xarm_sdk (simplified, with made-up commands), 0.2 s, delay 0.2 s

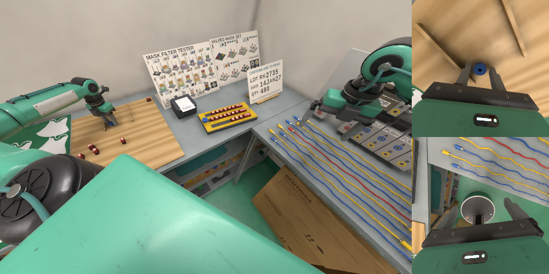R 560 -141 232, 0 0 -100, 0 -100 0, 110. L 330 746 32, -1 -1 -100, 26 -97 0, 44. Base. Head 29 51. Camera 120 40 559, 55 31 -78, 49 -87 0
right.set_servo_cartesian([560.1, -141.4, 232.2, 179.9, 0.1, 0.0])
right.set_gripper_position(850)
left.set_servo_cartesian([330.2, 746.4, 31.9, 179.7, 0.5, 15.0])
left.set_gripper_position(343)
base.move(0.0, 0.0, 0.0)
head.move(29.5, 50.9)

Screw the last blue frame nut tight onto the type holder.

right.set_servo_cartesian([559.9, -141.4, 232.0, 180.0, 0.1, 0.0])
left.set_servo_cartesian([330.2, 746.4, 31.8, 179.8, 0.5, 15.0])
left.set_gripper_position(34)
